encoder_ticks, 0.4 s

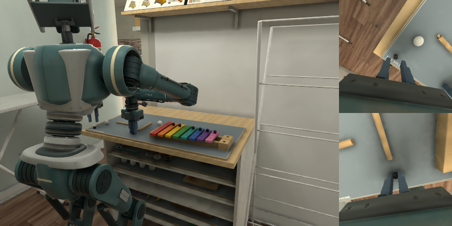R joints 61 34 -88 121 -117 90 98, 318 -89 24, -1 0 -100, -21 -98 0, 14. L joints 64 49 -83 126 -111 90 -90, 340 166 62, 0 0 -100, 25 -97 0, 28. Torso joints 354. Base. Camera -698 -621 460, 91 30 -29, 30 -95 -2
2740,2439,1052,3430,713,3076,3168,14,2782,2609,1108,3482,790,3071,1028,28,354,0,0,2048

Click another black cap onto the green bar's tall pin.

2746,2440,1057,3436,721,3083,3169,7,2782,2610,1108,3482,790,3071,1028,28,354,0,0,2048
